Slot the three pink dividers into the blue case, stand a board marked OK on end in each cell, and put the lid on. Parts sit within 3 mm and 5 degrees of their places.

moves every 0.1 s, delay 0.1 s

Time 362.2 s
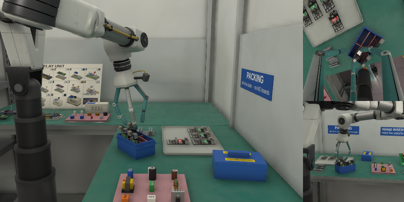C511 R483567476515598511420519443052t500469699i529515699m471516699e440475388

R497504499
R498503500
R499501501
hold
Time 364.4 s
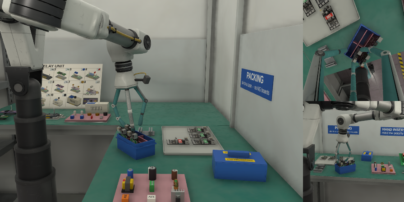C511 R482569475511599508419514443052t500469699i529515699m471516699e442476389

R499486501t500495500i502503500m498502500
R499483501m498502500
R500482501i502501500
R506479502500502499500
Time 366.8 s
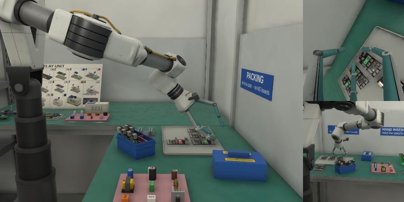C511 R560578487571570502430571498060t500464699i531518699m469518699e459492418

hold
R499503501499501500500t500497500i502501500m497502500
R498507501499501499500t500495500i504502500m496502500
R498511501t500496500i503502500
R499511501
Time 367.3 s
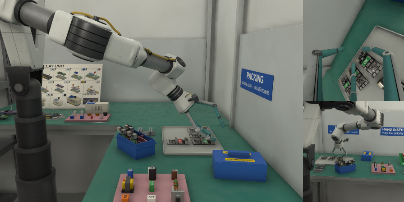C511 R560579487571570501430571499066t500460699i534520699m466520699e459493419

R499509501
R499506501
hold
hold
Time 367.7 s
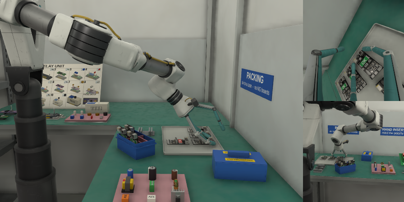C511 R560583487572570501430572498068t500460699i535520699m465520699e458495420

R499499501
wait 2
R499500501t500505500i495497500m505498500
R499501501500499501500t500511500i491494500m510495500
Rt500501500i499499500m501500500
Rt500501500i498499500m502499500
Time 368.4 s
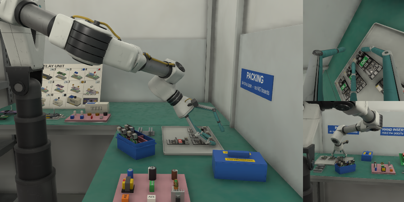C511 R560583487572570501430572498057t500465699i530517699m470518699e458496421

hold
Rt500503500i497499500m502499500
hold
R499498500
R498495500
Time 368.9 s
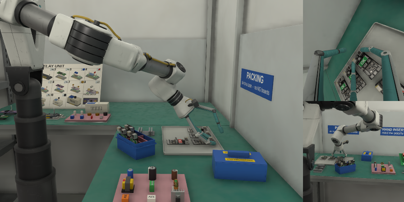C511 R560584487571570502430571498054t500467699i529516700m471517699e458495420

R497490501
R494478501
R490466501
R485454501e499477481
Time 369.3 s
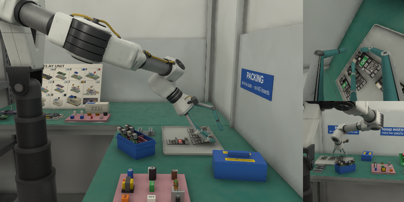C511 R559580487571570502430571498054t500467699i529516700m471517699e458494419

R480448499500499501500
R473449496498496504500
R464457490497493507500
R455467485495489510500
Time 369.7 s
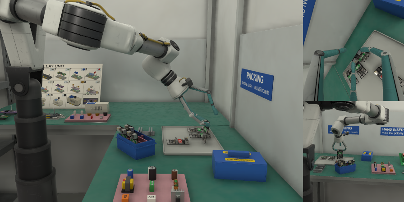C511 R552563486570572503428570496054t500467699i529516700m471517699e457486412

R448476481495486512500e478474461
R444481479495483513500e473475459
R443483479495482513500e470476459
R442484479496481513500e467479461
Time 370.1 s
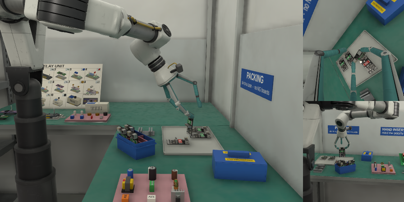C511 R534556479559581509422559479054t500467699i529516700m471517699e451477399

R442484479497481513500e465481463
R442484479498481512500
R443487479498481512500
R450492482499483510500
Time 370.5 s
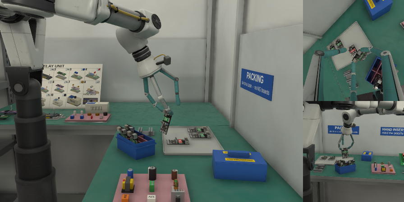C511 R513551472544588517421547460054t500467699i529516700m471517699e440470386

R458499485499485509500
R472504491500490506500
R484506496
R493504500
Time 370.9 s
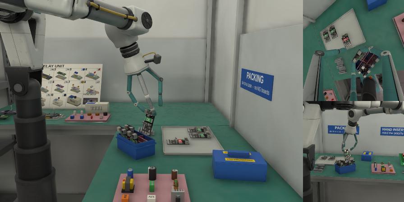C511 R500551467532592523425539447054t500467699i529516700m471517699e429468378

hold
hold
R499499501
hold
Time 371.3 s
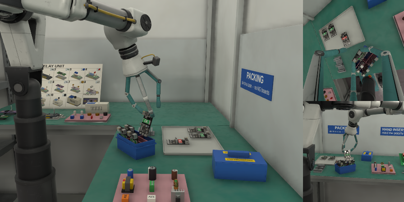C511 R499552467532592523425539447054t500467699i529516700m471517699e428469378

hold
hold
hold
hold
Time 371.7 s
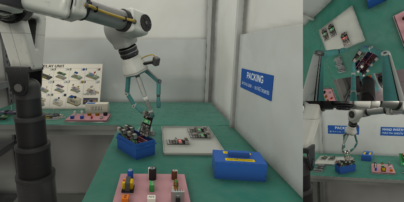C511 R499552467532592523425539447054t500467699i529516700m471517699e428469378

hold
hold
hold
hold
